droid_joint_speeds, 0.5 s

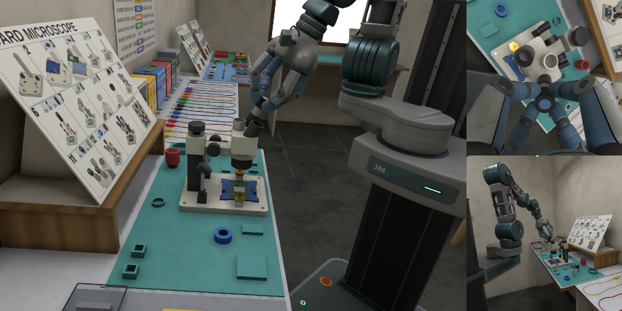R joints 101 -110 -17 136 28 41 106, 327 -244 1020, 30 -31 -90, -51 -85 12, 23, tips 0 -20 157, 21 0 157, 0 22 157, -21 0 157. Torso joints 590. Base. Camera 868 204 1215, -64 -63 -43, -72 69 7

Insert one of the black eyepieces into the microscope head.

[-0.02, 0.10, 0.10, 0.05, -0.09, -0.15, 0.03, 0.94, 0.000, 0.000, 0.000, 0.000, 0.000, 0.000, 0.000, 0.000, 0.000, 0.000, 0.000, 0.000, 0.000, 0.000, 0.000, 0.000]
